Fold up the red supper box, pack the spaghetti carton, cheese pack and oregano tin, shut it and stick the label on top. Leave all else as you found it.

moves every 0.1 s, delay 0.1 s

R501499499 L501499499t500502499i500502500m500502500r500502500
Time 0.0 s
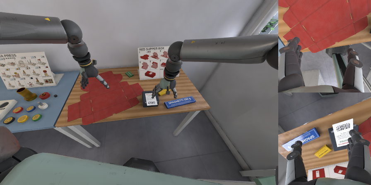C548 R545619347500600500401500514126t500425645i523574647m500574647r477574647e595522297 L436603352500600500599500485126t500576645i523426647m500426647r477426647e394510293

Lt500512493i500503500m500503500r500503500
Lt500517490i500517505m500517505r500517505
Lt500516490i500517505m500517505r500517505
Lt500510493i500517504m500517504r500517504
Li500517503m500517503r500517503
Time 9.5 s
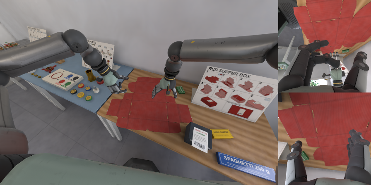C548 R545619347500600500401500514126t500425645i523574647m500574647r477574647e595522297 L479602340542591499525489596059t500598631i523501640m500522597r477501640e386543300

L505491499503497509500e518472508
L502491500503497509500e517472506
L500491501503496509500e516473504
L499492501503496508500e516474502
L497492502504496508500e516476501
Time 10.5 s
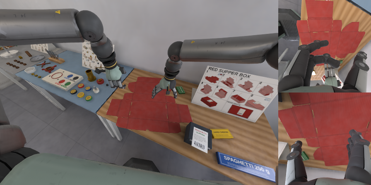C548 R544619347500600500401500514126t500425645i523574647m500574647r477574647e595522297 L476594343513598514516484598059t500598631i523501640m500522597r477501640e401515302

L494493502503496505500e509486497
L494493502503496504500e508488498
L495494501503497503500e507490498
L496496500502498503500e506492498
L497496500501498502500e506494499
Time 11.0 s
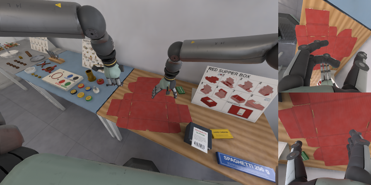C548 R545620347500600500401500514126t500425645i523574647m500574647r477574647e595522297 L473591345504598520510480597059t500598631i523501640m500522597r477501640e405507300

L498497500501499502500
hold
hold
R501501501500497500500 L505503494500499500500e506496500
R501502504500494500500t500504500i500496500m500496500r500496500 L510509488501498500500e511492500
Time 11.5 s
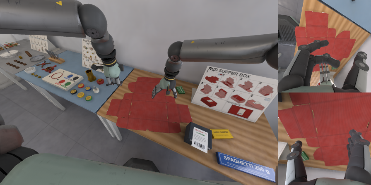C548 R545620347500600500401500513126t500425645i523574647m500574647r477574647e595522297 L473590345502598521509479597059t500598631i523501640m500522597r477501640e406505299

R502504508500489500500t500507500i500493500m500493500r500493500 L518518480501498501500e517495506
R503506511500485500500t500510500i500490500m500490500r500490500 L525525473501497501500e524500514
R504508513500483500500t500510500i500490500m500490500r500490500 L528530469501496501500e531504518
R504508514500482500500t500509499i500490499m500490499r500490499 L529532467501495501500
R503508514501481500500t500507499i500490499m500490499r500490499 L530532466501496501500
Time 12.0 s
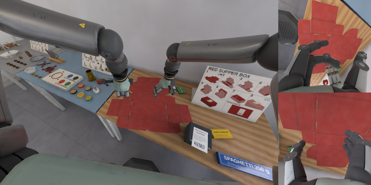C548 R546623353500600499401500488107t500436646i523561647m500561647r477561647e591523299 L484603332498597522504478597059t500598631i523501640m500522597r477501640e417503304

R503508514501481500500t500506500i500490500m500490500r500490500 L530531466501496501500
R503509514500482500500t500506500i500489500m500489500r500489500 L530532466501496501500
R503508514500482500500t500507500i500489500m500489500r500489500 L530532467501496501500
R503508514501481500500t500509500i500489500m500489500r500489500e489510506 L530532467501496501500e560516510
R503508514501482500500t500509500i500489500m500489500r500489500e490514507 L529532468501495501500
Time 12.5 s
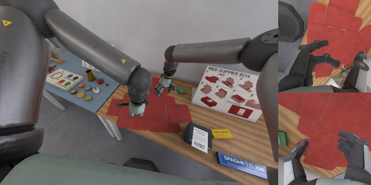C548 R547628362500600499411500453082t500445645i523544646m500544646r477544646e584526302 L501621315494597524497476597059t500598631i523501640m500522597r477501640e444509314

R502508513500482500500t500510499i500488500m500488500r500488500e489517507 L529533468501495501500
R502508514500481500500t500510500i500488500m500488500r500488500e487516507 L528535468501496501500
R502509514500481500500t500510500i500488500m500488500r500488500e487518507 L525537472502496501500
R503509513501481500500t500510500i500488500m500488500r500488500e487518507 L520539477502496501500
R502510512501481500500t500511500i500489500m500489500r500489500e487518506 L514536483501497501500e532537497
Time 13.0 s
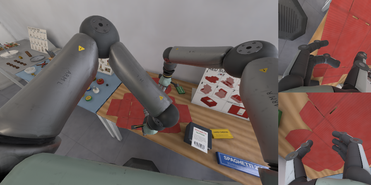C548 R549633370500600499434499425051t500459645i523527647m500527647r477527647e579533305 L515641299489596526489473596059t500598631i523501640m500522597r477501640e477522314

R501511511500482500500t500511500i500495500m500495500r500495500e485517505 L508529489500498500500e516531501
R501513510500482500500t500512500i500496500m500496500r500496500e485519505 L502516495e506518501
R500514509501481499500t500512500e487519505
R501515506501481499500t500503500e486519503 L499500499
R501515504500482500500t500510496i500494498m500494498r500494498e488518504
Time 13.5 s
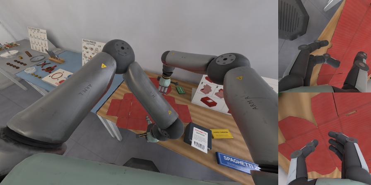C548 R550641376500600500464500407027t500474645i523518647m500518647r477518647e572543308 L519652295487596526486473595059t500598631i523501640m500522597r477501640e487535313

R501514502500483500500t500503500i500499500m500499500r500499500e490518503
R500513501500485500500t500504500i500501500m500501500r500501500e491516502
R499509499501490500500t500499501i500502501m500502501r500502501e494511501
R499504498501495500500t500507498i500497499m500497499r500497499e498506500
Rt500500501i500501500m500501500r500501500e497504500
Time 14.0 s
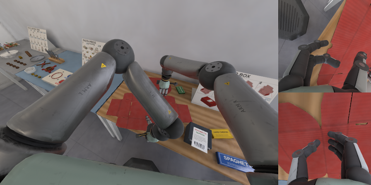C548 R550649378500600500490500401021t500479644i523517646m500517646r477517646e569551309 L519652295488596526486473595059t500598631i523501640m500522597r477501640e487536313

Rt500501500i500499500m500499500r500499500
R500498499500500500500t500499501i500502501m500502501r500502501
hold
hold
hold
hold
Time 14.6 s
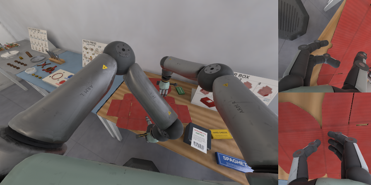C548 R550650378500600500490500400020t500480645i523517647m500517647r477517647e569552309 L519653295487596526486473595059t500598631i523501640m500522597r477501640e487536313

R499498497 L499499500
L498499500
R499498497
hold
hold
hold
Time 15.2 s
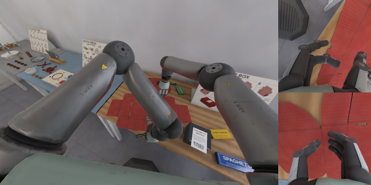C548 R550649377500600500490500400020t500480645i523517647m500517647r477517647e569551309 L518653295487596526486473595059t500598631i523501640m500522597r477501640e487536313

R500501498
R499505498
R499509498
R498512498
R498514498
R498512498
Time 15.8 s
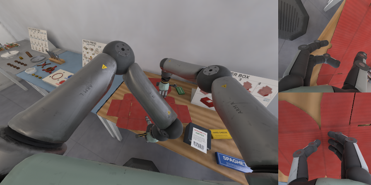C548 R550653377500600500490500400020t500480645i523517647m500517647r477517647e568554309 L518653295487596526486473595059t500598631i523501640m500522597r477501640e487536313

R498512498
R499513498i500501500m500501500r500501500
R499514498
hold
Rt500499501i500501501m500502501r500502501
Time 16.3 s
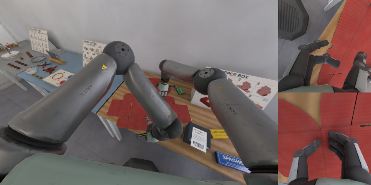C548 R550655379500600500490500400020t500481644i523518646m500518646r477518646e567556310 L518653296488596526486473595059t500598631i523501640m500522597r477501640e487537314

Rt500502500i500499500m500499500r500499500
Rt500505499i500497500m500498500r500498500
Rt500507497i500496499m500496499r500496499
R498515497 L500501500
Rt500507498 L500502500
R499514499t500505499i500497500m500497500 L500504501
Rt500503500m500498501r500498501 L499505501
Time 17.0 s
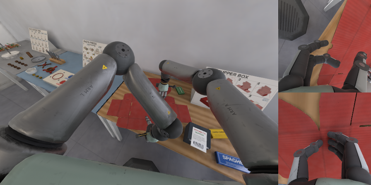C548 R550655378500600499490499400012t500487642i523516644m500516644r477516644e566557310 L519654296487596526486473595059t500598631i523501640m500522597r477501640e487537315

R499514500t500501500 L499506501
Rt500491503i500503503m500503503r500503503 L500506500
R499515500t500489504 L500505500
Rt500489504i500504504m500504504r500504504 L499503501
Rt500489504i500504504m500505504r500504504
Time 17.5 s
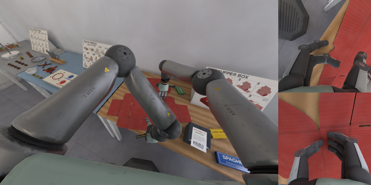C548 R550655378499600499490499401011t500487642i523516645m500516645r477516645e566557310 L519657296488596526486473595059t500598631i523501640m500522597r477501640e488539315

Rt500489504i500505504r500505504
Rt500490503i500505503m500505503 L500500501
R498517499t500490503
R498516498r500505503
Ri500505502m500505502r500505502 L500501502
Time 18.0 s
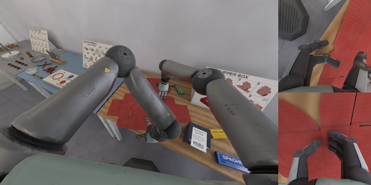C548 R550655379499600499490499401018t500481644i523517647m500517647r477517647e565557311 L518657296488596526486473595059t500598631i523501640m500522597r477501640e488540315

L501501504
L501501505
Ri500506502m500506502r500506502 L500500507r500499501
Rt500491503 L500500508
L500499507500500499500r500498502
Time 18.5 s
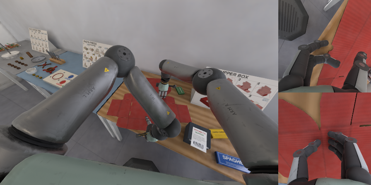C548 R550654379500600500490500400019t500481645i523517647m500517647r477517647e566557310 L519657298488596526486473595059t500598631i523501640m500522597r477501640e487540315

L500498505501500497500
L500499504501500494500r500501500
L500499504501500490500r500504498
L499499504502500486500r500508495
Rm500506502 L499498503503499483500r500512493
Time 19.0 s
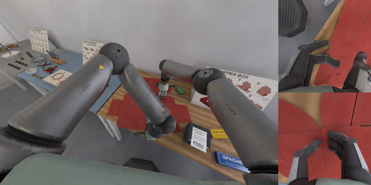C548 R550654379500600500490500400019t500481645i523518647m500518647r477518647e566556310 L519656300496596527484473595059t500598631i523501640m500522597r477496643e482539318

Ri500506502r500506502 L500498503504499481500r500514492
L500498504504500481500r500514492
L501497505503500481500r500514492
L501497506503499482500r500514492
Rt500491502 L501498507503499487500r500513492
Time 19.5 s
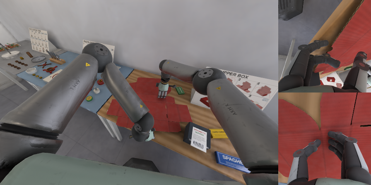C548 R550654379500600500490500400019t500481645i523518647m500518647r477518647e566557311 L519655300528591532476475594059t500598631i523501640m500522597r477498641e465542324

L501499507502499491500e471511505
Le480508502
Rm500507502 Lr500512494
Ri500507502r500507502 Lr500511495
Lr500510497
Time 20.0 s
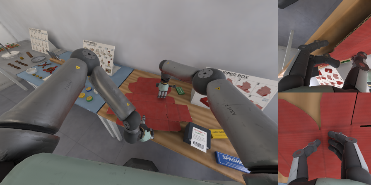C548 R550655379500600501490501401020t500480645i523518647m500517646r477517646e566557310 L519655300540585534473476593059t500598631i523501640m500522597r477500640e453547326

Lr500509498
Rr500507503 L503500507500501500500e491503501
L503500507500504500500r500511496e479507500
Rt500492503 L501500508501509500500r500512493e466511502
Rr500508503 L500501506501514500500r500503497e455515499
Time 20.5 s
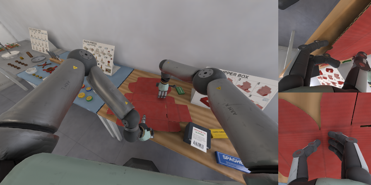C548 R550654379500600501490501401020t500480645i523518646m500518646r477518646e566556310 L519654301541585533476476594059t500598631i523501640m500522597r477503641e448548327

R499516496t500493503m500507503 L500500505500517499500r500495501e448518495
L500500506500519499500r500493503e450518492
Rt500493502 L500501507501519500500i500503500r500494503e464510494
L500502507501519500500i500504500e477500495
Rr500507503 L501502508501519500500i500507499
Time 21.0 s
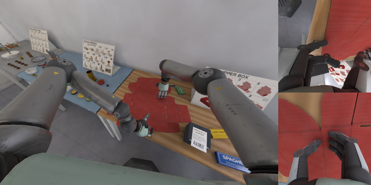C548 R550654380500600501490501400020t500480645i523519647m500518647r477518646e567556310 L520654302550585519506475597059t500598631i523498641m500522597r477503639e426555324

L500503509500519500500i500510496
L501503510500519500500i500512494
L501503511502518500500i500514492e489505497
R499517496t500494502 L500502511504516502500i500514492e494504499
L499500509506513504500i500514492
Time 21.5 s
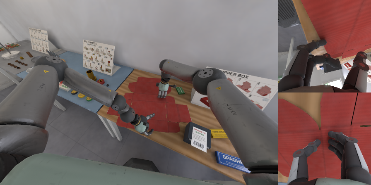C548 R550654380500600501490501401020t500480645i523518646m500518647r477517647e567557311 L520653303553585499540475588059t500598631i523495643m500522597r477501640e420553323

Rt500495501 L498494503510510507500i500514492
Rt500496501i500505502 L495487500514507509500i500514492
Rr500509502 L492481501516506510500i500514492
Rt500497501r500510502 L490476504516506510500i500514492
Rt500498501r500510502 L488470509515505510500i500512492
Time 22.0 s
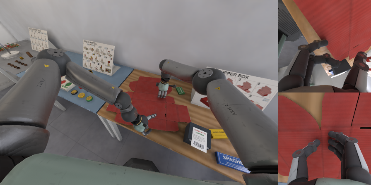C548 R550654380500600501490501401021t500478645i523519647m500517646r477517646e566557310 L516649303541591507559467574059t500598631i523501640m500522597r477501640e428544324

R499517493m500509502r500509503 L487465513513503509500i500508494e520453493
Rt500499501i500504502 L488461517509502508500i500496503
L488456524507501506500i500491506
Rt500500501 L488457529i500491506
Rm500508503 L488460533501500502500
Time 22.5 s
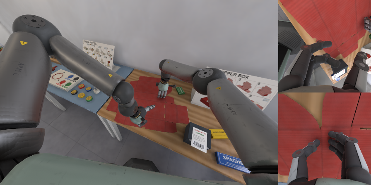C548 R550654380500600501490501401022t500478645i523519646m500518646r477518646e566556310 L509629312529593524568462563059t500598631i523507637m500522597r477501640e432521319

Rt500501501 L490463539e470481483
Ri500503502 L495467541e477486486
Rt500501500 L500472544e486492491
Rt500502500 L503475547i500499500e495495496
L505480550e503498500
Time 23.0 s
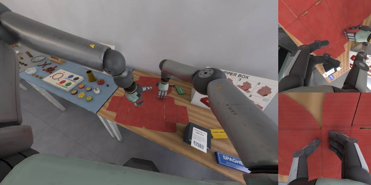C548 R550654380500600501490501401022t500478646i523519647m500519647r477518647e567556310 L505610333528593525568463563059t500598631i523502640m500522597r477501640e418512311

L506485549e508500503
Rt500503500i500502502 L505492537e508501504
L503497519
Rt500503500 L500503489
L497508465
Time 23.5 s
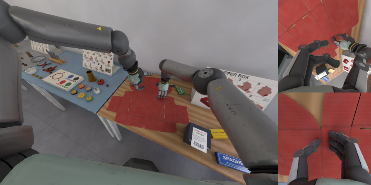C548 R550654379500600501489501401022t500479646i523519647m500519647r477519647e566556310 L506603353527593525569463563059t500598631i523501640m500522597r477501640e421512312

Rt500504499m500507502 L496513454
Ri500501501 L496518452e496501499
Rm500507502r500507503 L497524454t500501499e501504503
Rt500504499m500507502 L497529455e506508507
Rt500504499 L497532460e510512510
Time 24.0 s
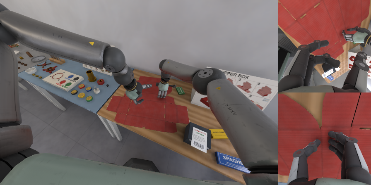C548 R550654380500600501490501401021t500479645i523519647m500518647r477518647e566556310 L504611331527593526568462562059t500598631i523501640m500522597r477501640e418513311

Ri500501502r500508503 L498530467e513513511
L499522477e511511509
L499513487e506508506
Rr500509503 L500506494e502504503
Le500501501
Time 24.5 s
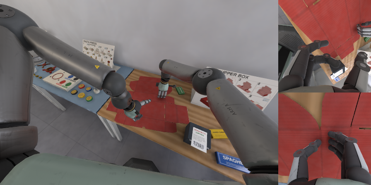C548 R550654379500600500490500401019t500482645i523518647m500518646r477517646e566557310 L502625315527593526568463563060t500599630i523501640m500522597r477501640e424518316

Rr500510503
L501500501
Rt500501500
Rr500511503
Ri500503502 L502501501
hold
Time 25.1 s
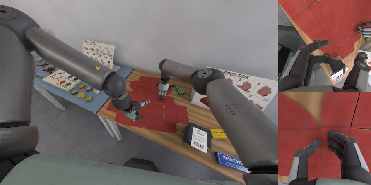C548 R550654379500600500490500401019t500482645i523518647m500518646r477517646e566557310 L502625314527593525568463563060t500599630i523501640m500522597r477501640e424518316

Rt500500501 L502501501
Rt500499500m500507503
Rr500512503
hold
hold
B501502498
